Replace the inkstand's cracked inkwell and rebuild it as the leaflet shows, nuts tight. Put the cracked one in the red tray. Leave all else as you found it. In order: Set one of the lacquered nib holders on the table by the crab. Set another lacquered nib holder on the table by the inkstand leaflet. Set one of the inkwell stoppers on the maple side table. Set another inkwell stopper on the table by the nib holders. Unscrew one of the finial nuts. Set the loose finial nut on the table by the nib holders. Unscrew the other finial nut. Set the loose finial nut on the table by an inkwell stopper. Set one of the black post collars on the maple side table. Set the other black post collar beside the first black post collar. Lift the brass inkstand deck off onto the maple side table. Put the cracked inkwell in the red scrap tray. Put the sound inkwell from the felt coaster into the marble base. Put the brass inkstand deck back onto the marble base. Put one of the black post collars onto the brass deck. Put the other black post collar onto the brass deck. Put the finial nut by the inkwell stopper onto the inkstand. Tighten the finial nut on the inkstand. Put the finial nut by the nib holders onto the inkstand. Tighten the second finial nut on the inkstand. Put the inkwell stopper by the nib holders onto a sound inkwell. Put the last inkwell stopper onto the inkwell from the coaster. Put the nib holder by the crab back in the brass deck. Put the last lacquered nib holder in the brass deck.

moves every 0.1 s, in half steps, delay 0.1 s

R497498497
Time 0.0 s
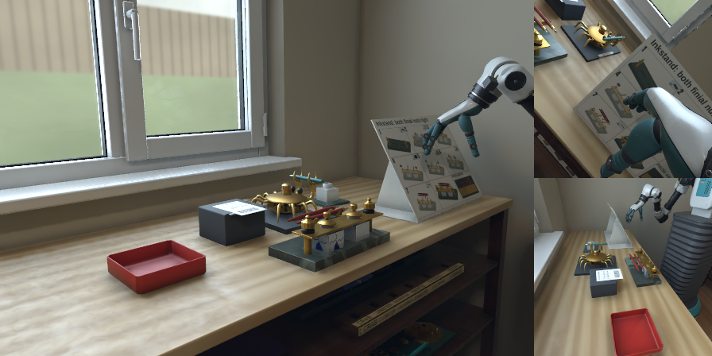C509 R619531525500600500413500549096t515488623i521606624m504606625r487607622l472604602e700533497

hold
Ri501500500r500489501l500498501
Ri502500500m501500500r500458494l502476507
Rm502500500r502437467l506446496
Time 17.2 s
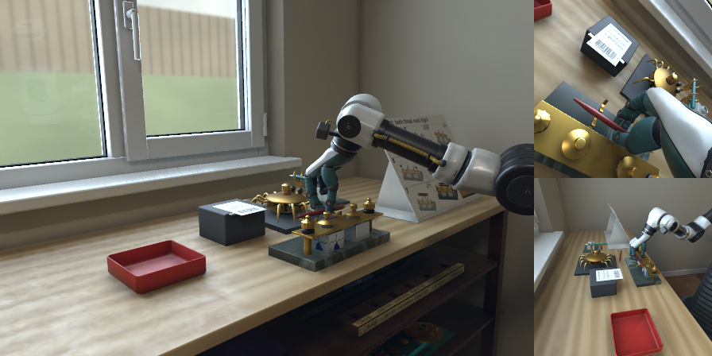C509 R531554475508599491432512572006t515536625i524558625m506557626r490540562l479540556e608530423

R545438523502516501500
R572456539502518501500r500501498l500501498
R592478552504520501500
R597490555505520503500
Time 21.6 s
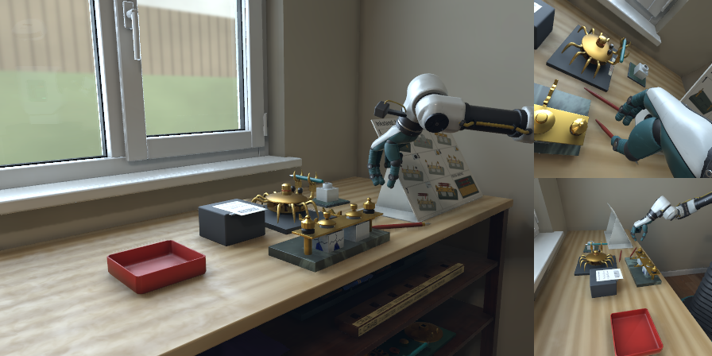C509 R566543491500600500456500590024t515527624i524566625m506567625r490540566l478539559e657510450

R418474424500480500500
R418482424500480500500
R418490424500482500500
R418496424500482500500
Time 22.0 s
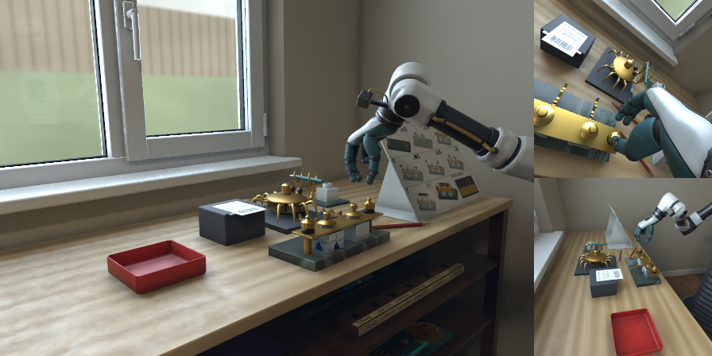C509 R550539477500600500444500583024t515527624i524566625m506567625r490540566l478539559e633529435

R420504424500480500500
R426512428500480500500
R437522440502484499500
R455522456502488499500
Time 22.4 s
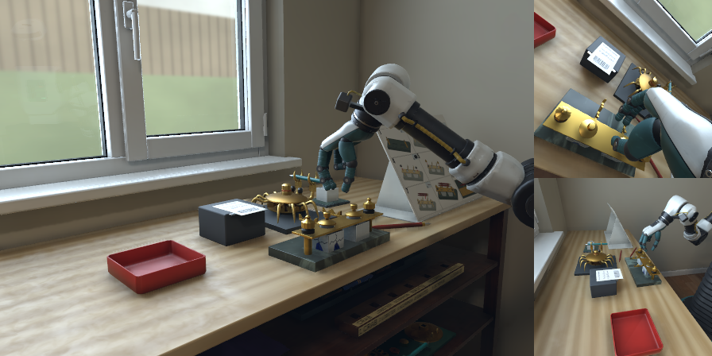C509 R535541463500600500434501575024t515527624i524566625m506567625r490540566l478539559e613535417

R479514476
hold
hold
hold
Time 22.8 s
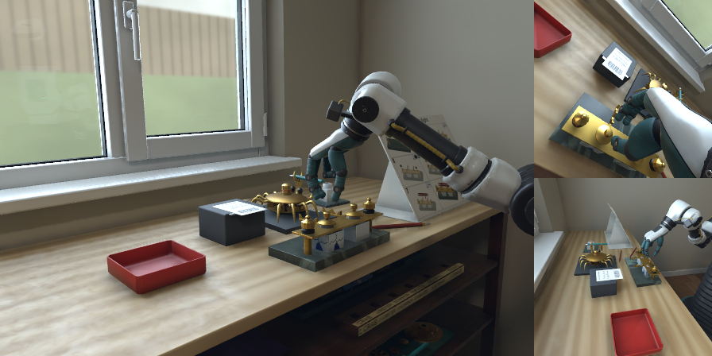C509 R530544459501600500431500573024t515527624i524566625m506567625r490540566l478539559e608536409

hold
hold
R501516498
R501536498
R501544498
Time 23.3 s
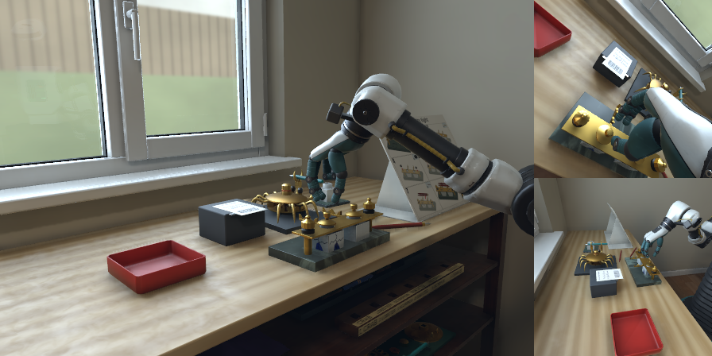C509 R530546459501600500431500573024t515527624i524566625m506567625r490540566l478539559e608536409

R501534498
R501520496
hold
hold
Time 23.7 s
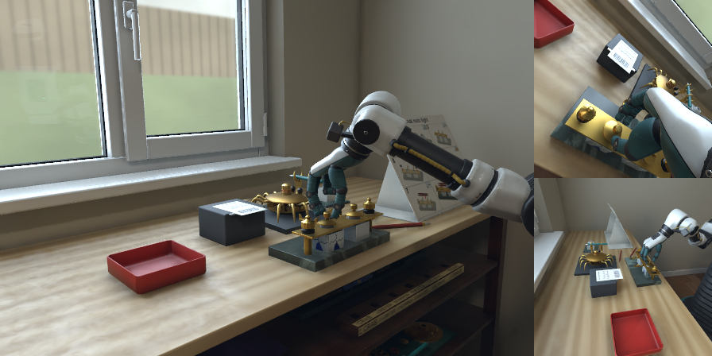C509 R530553459501600500431500573024t515527624i524566625m506567625r490540566l478539559e611538408

Rt500504500i500495500m500496500
hold
Rt500504500i500495500m500496500
Rt500503500i500495500m500496500
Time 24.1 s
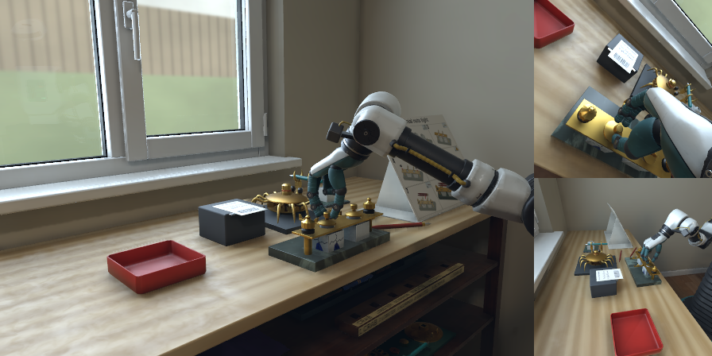C509 R530553458501600500431500573017t515531624i524562625m506563625r490540566l478539559e611538407

Rt500503500i500495500m500496500
Rt500503500i500495500m500496500
Rt500499500i500499500m500496500
Rm500496500
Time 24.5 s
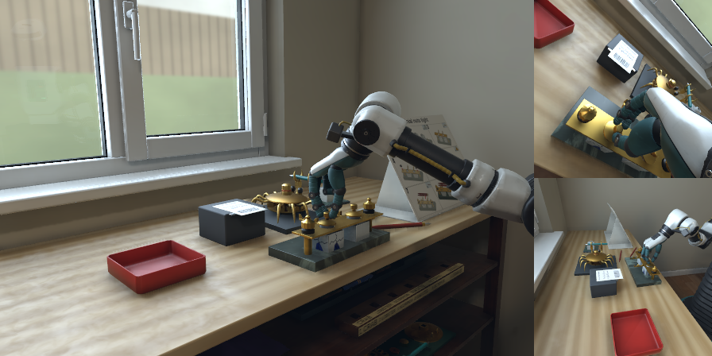C509 R530553458500600500431500573010t515533624i524558626m506559625r490540566l478539559e611538407

Rm500495500
Rm500495500
Rt500502500i499498500m500500499
Rt501506499i499496499m500499499r500500499l501500499
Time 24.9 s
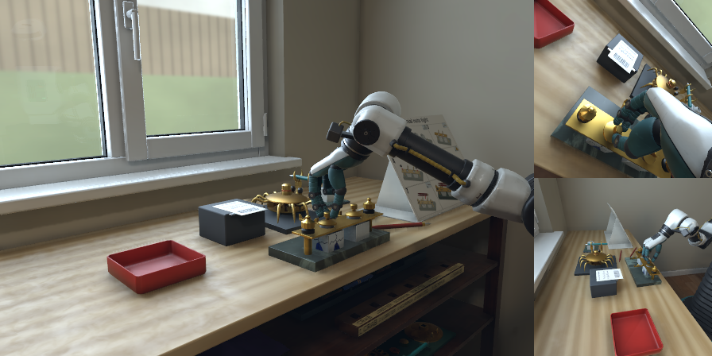C509 R530553459500600500431500573010t515531624i524558626m507554626r490540566l478539559e611538407

R501492498r500500497l501500497
R501478498t501506498m500498499
R499458498501498502500t500507498i499496498m499497498r500500497l500500497
R498436494501492502500r500500497
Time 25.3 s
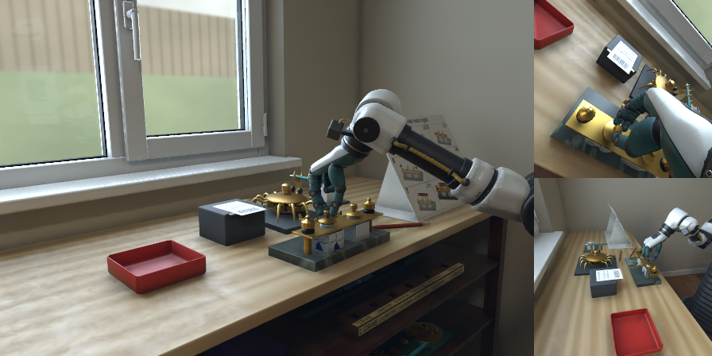C509 R530551458500600500431500573008t515533624i524557626m507554625r490540563l479539557e611538408

R492424486500484500500t500508498i499495498r500500497l501501498
R474426465500476500500t501509497r500500497l501501498
R456440443500470500500l500501498
R443476424500468500500t501510497i499494498m500497499r500501497l500500498
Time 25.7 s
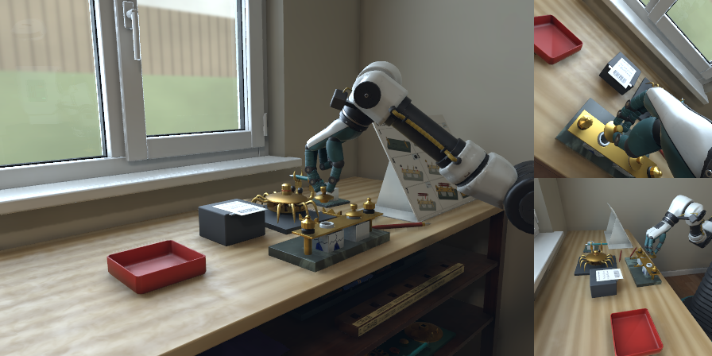C509 R527538455500600500423500564006t515534624i524557625m506554624r490540559l479540554e605535409

R439512419500466500500l500501498
R446550427500466500500m500496499
R456568441500466500500r499501499l500501499
R468588455500466500500
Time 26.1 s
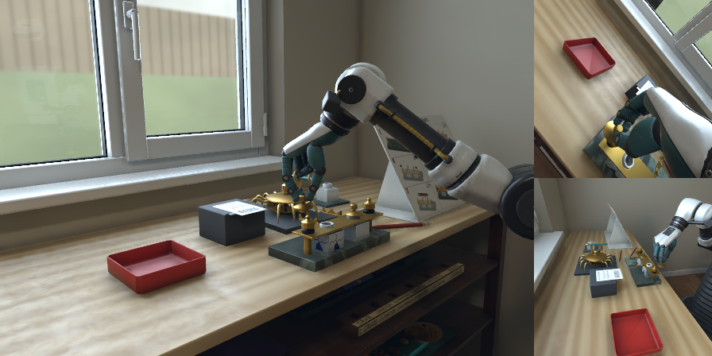C509 R516542440500600500410500544006t515534624i524557625m506554625r490541557l479541551e597534398

R477594469500468500500
R486596479498470501500r500502499
R493580489499476502500
R501560496501486502500
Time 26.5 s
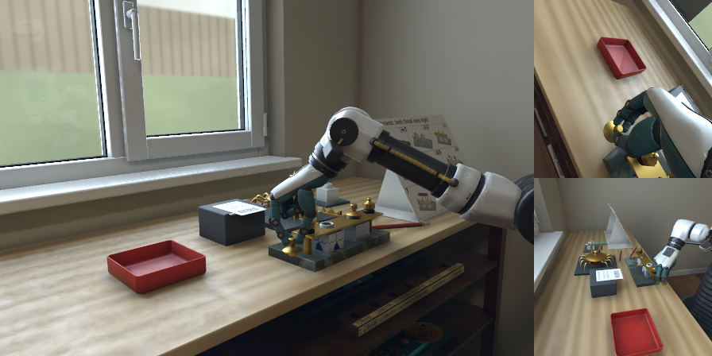C509 R511561434501600500403501524006t515534624i524556625m506554625r490543556l478541551e600536394

R501538498501494502500
R501518498
hold
hold
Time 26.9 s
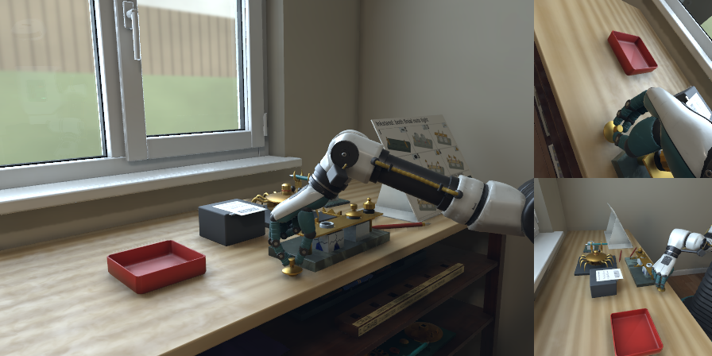C509 R511568434500600500402500519006t515534624i524556625m506554625r490543556l478541551e603538395

hold
hold
hold
R504496499
hold
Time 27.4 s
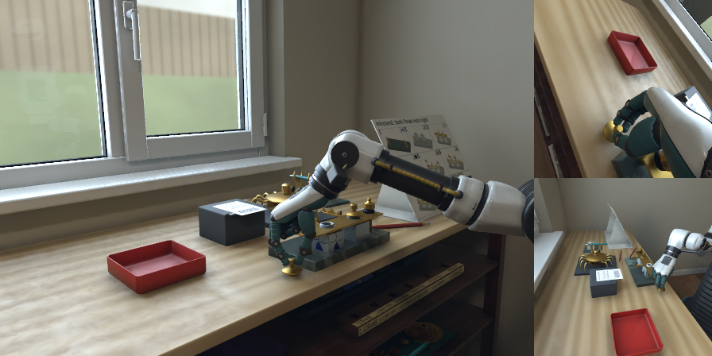C509 R511568434500600500402500519006t515534624i524556625m506554625r490543556l478541551e603538395

hold
hold
Rt500507498i499495498m500498498
Rt500502500i499498500m500499500
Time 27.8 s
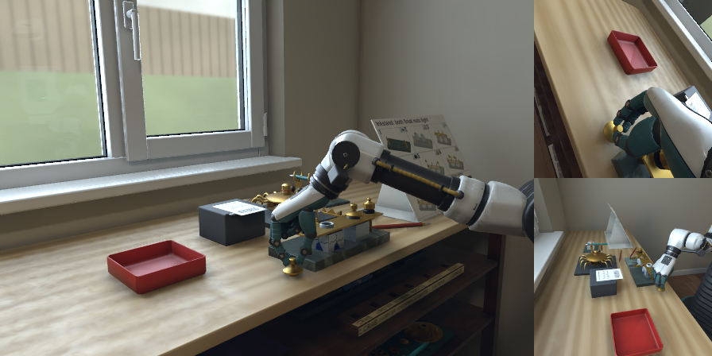C509 R511568434500600500402500519006t515534624i524556625m506554625r490543556l478541551e603538395

Rt500499500i500501500m500501500
Rt500497500i500503500m500503500
Rt500496500i500505500m500505500
Rt500493500i500509500m500512500r500498503l500500503
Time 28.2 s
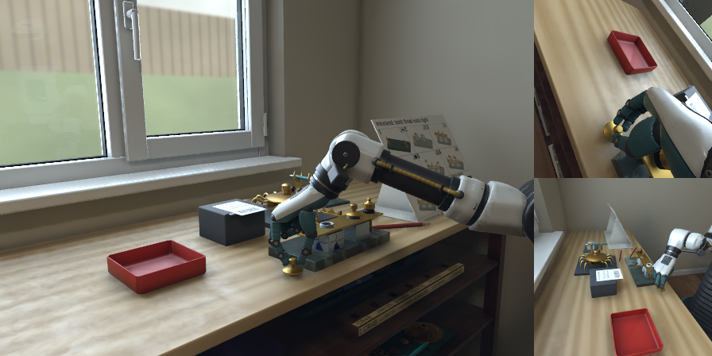C509 R511568434500600500402500519011t514531624i524559625m506556625r490543556l478541551e603538395

Rt501495500i500507500m500509500r500499503l500499503
Rt501499500r500498506l501498506
R499492498r500499504
R501474498r500500502l500500503
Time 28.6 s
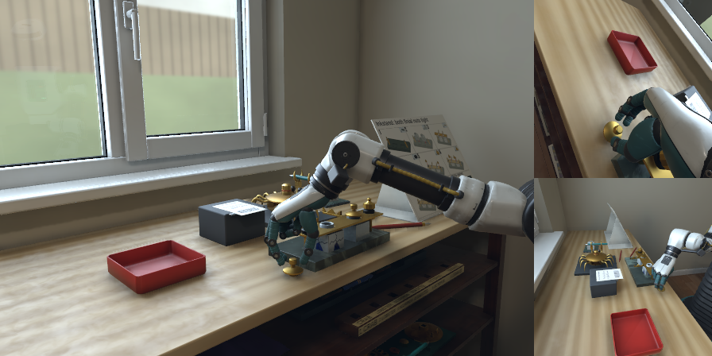C509 R511568434500600500402500519024t515527624i524566625m506566625r490541561l479540556e603538395

R501450498500502500500r500500502l500500502
R502422499502510499500r500500502
R505406503502518499500r500500502
R516400512500524500500r500500502l500500501
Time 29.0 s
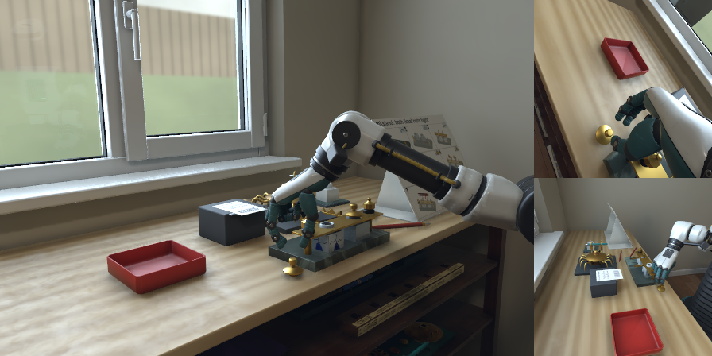C509 R511558435500600500403500524024t515527624i524567625m506566625r490541564l479539559e601537395

R530406527500526500500
R549428551499528498500r500499501
R561450569499528498500r500499501
R570472577500526500500
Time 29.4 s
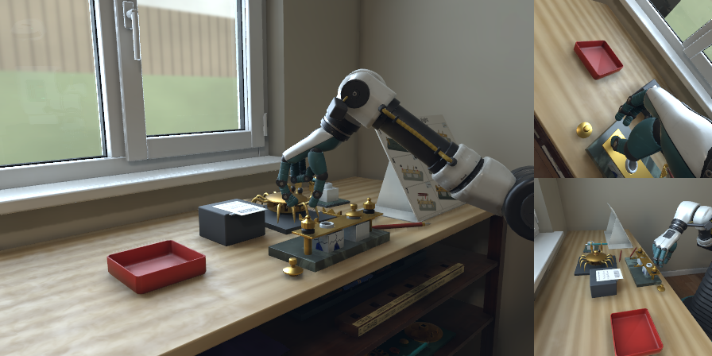C509 R518542442500600500409500541024t515527624i524567625m506566625r490540566l478539559e599535399

R574484578500526500500
R574494578500526500500
R575498580500528500500
R575502580500526500500
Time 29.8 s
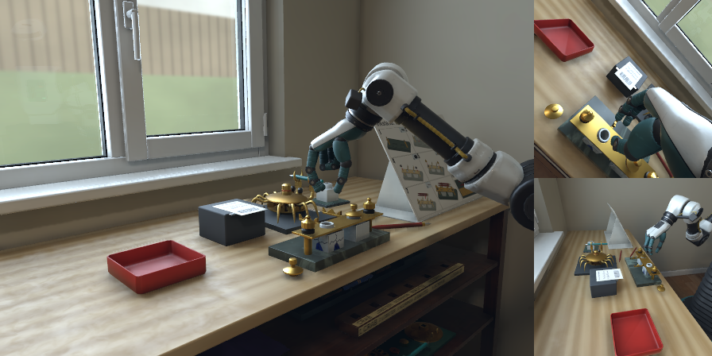C509 R532539458500600500418500557024t515527624i524567625m506566625r490540566l478539559e610535414

R571506574500526500500
R559516561500522500500
R543520545500518500500
R523514523
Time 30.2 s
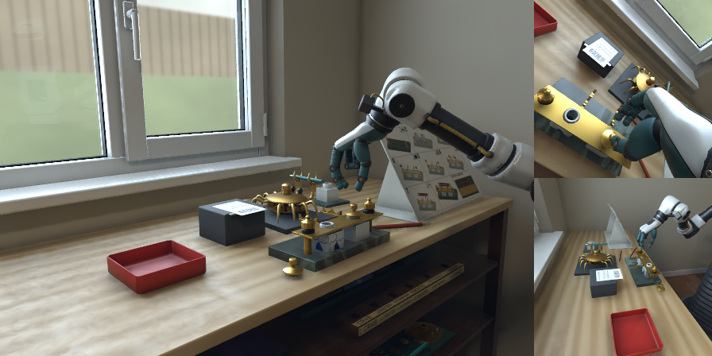C509 R545542472500600500428500570024t515527624i524567625m506566625r490540566l478539559e628532430

R508504506502504499500
hold
hold
hold
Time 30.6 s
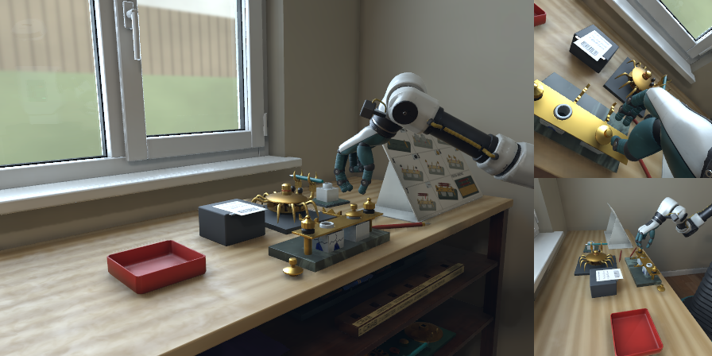C509 R547544474500600500431500572024t515527624i524567625m506566625r490540566l478539559e632531432

R501516498
R501536496
R501546496
R499536496500500500500
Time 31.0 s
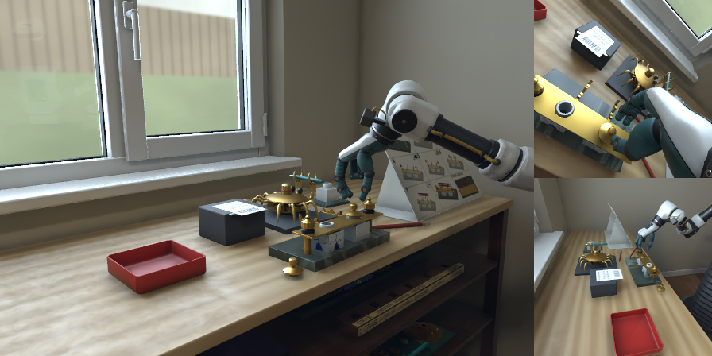C509 R547549474500600500431500572024t515527624i524567625m506566625r490540566l478539559e633532430

R501520498
R501506498
hold
Rt500504500i500495500m500496500
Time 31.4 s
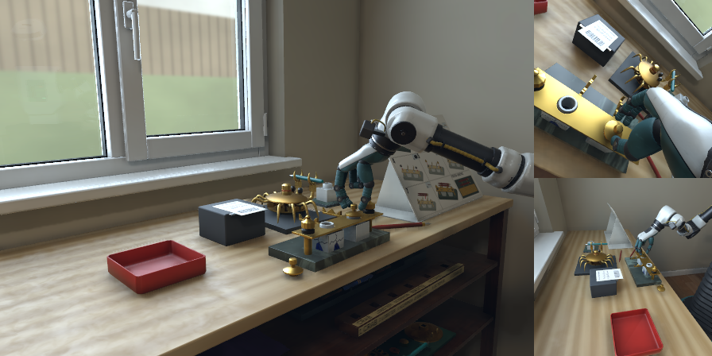C509 R547553474500600500431500572024t515527624i524567625m506566625r490540566l478539559e633534428

hold
Ri499495500m500496501
Rt500503501i499494500m500496501
Rt500503500i500495500m500495500
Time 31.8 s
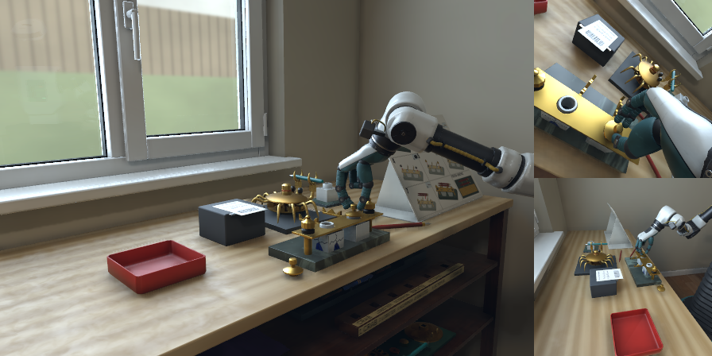C509 R547553474500600500431500572015t515531624i524561626m506562625r490540566l478539559e633534428

Rt500504500i500494500m500494500
Rt500501500i500499500m500494500
Rm500495500
Rt500502499i500497499m500499499
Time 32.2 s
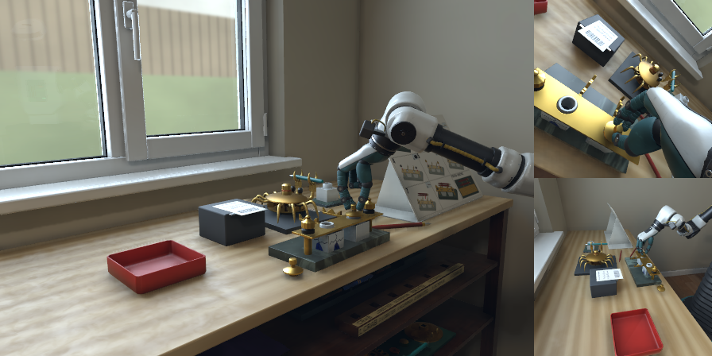C509 R547553474500600500431500572009t515532625i524558626m506555626r490540566l478539559e633534428

Rt500507498i499494498m500499498r500500499l501500499
R499494498t500511497i499493498m500497498r500500497l501500497
R499478498
R502458499500502500500t501509498r500500497l501500497
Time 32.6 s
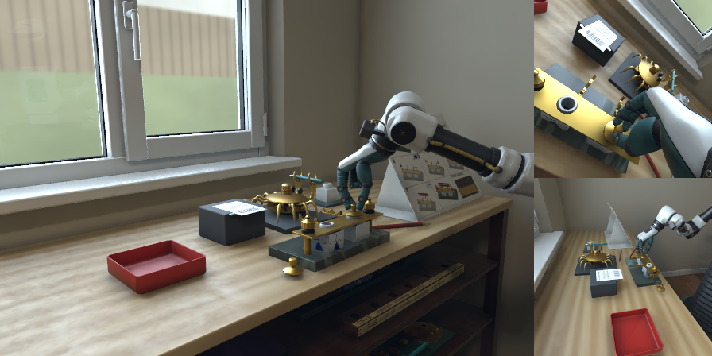C509 R547553474500600500431500572007t515534624i524556626m506555625r490540564l479539557e633534428

R511440503500506500500m500496498r500500497
R524432512500512500500t502509497r500500497l500500498
R548434527500520500500r500500497l500500498
R569446542500526500500t501510497i498494498r500500497l500500498
